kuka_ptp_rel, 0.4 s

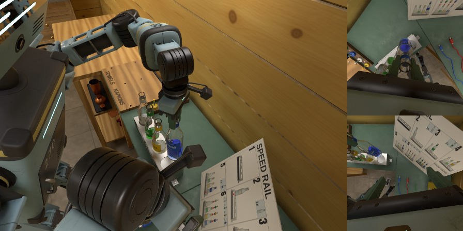R joints 125 63 -71 117 -78 91 -159, 451 -262 1187, 34 25 -91, 60 -80 0, 110. L joints 130 10 -92 82 108 -94 40, 485 -2 1115, 0 0 -100, -54 -84 0, 26. Torso joints 450. Base. Camera 429 -407 1578, 9 68 -73, 99 -12 1

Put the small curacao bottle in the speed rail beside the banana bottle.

R: PTP_REL {A1 -0.24, A2 0.03, A3 -0.16, A4 0.02, A5 -0.12, A6 -0.18, A7 -0.06}
L: PTP_REL {A1 -0.34, A2 -2.22, A3 1.57, A4 3.05, A5 -0.14, A6 0.22, A7 -12.52}
L: GRIP(0.2)
SET_torso({t1 1.0})
